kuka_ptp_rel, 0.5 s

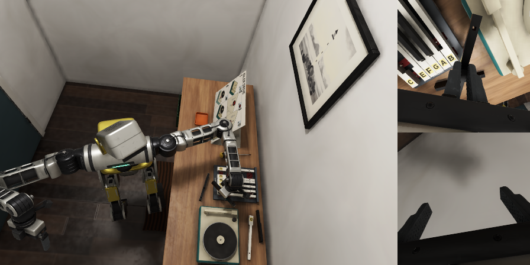R joints 111 78 -70 126 -86 111 -102, 357 -343 315, 40 -15 -91, 53 84 9, 110. L joints 88 103 -81 113 -86 96 39, 288 482 148, -1 -1 -100, 48 -88 1, 10. Torso joints 387. Base. Camera 607 116 1404, -48 21 -85, 23 97 11

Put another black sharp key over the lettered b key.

R: PTP_REL {A1 -0.13, A2 0.13, A3 -0.07, A4 0.13, A5 -0.09, A6 -0.17, A7 0.00}
L: PTP_REL {A1 -1.15, A2 1.09, A3 -3.31, A4 -18.55, A5 -2.16, A6 -3.96, A7 13.61}
L: GRIP(0.1)
SET_torso({t1 1.0})
